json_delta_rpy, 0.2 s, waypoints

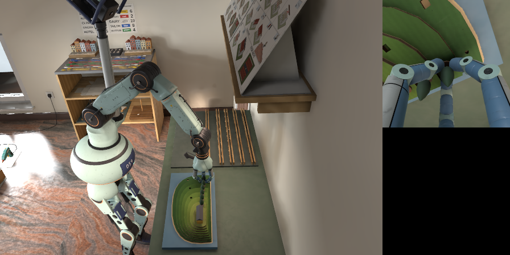R 523 -45 886, 0 0 -100, 71 70 1, 11, tips 0 -12 146, 12 7 146, -12 8 146. Base. Camera 821 -1022 1909, -27 77 -57, 95 29 -6

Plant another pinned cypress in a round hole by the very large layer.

{"arm": {"position": {"x": 0.0, "y": 0.0, "z": -0.2}, "grip": 0.12, "thumb": {"thumb_x": 0.0, "thumb_y": -3.3, "thumb_z": 0.0}, "index": {"index_x": 2.6, "index_y": 1.7, "index_z": -0.1}, "middle": {"middle_x": -2.4, "middle_y": 1.7, "middle_z": -0.2}}}
